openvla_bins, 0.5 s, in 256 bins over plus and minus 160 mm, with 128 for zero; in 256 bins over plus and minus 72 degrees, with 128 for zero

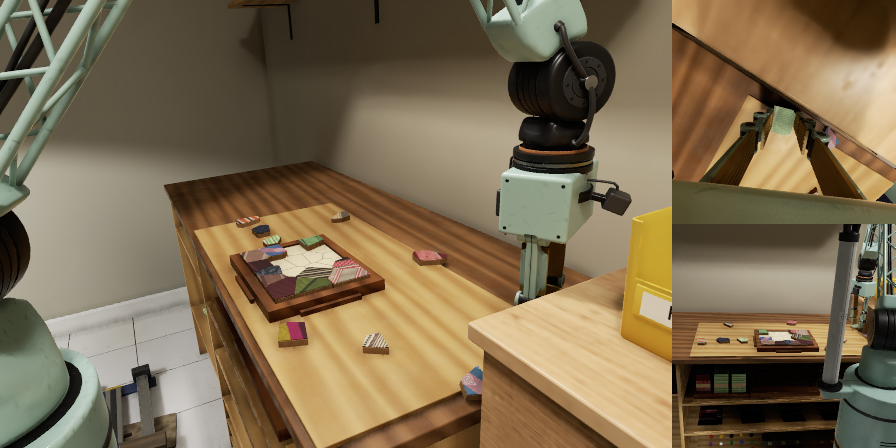R 279 154 650, 7 94 33, -64 29 -71, 42. Base. Camera 1230, -7 -94 -33

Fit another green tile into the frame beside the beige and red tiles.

91 95 149 128 131 130 47 128 128 128
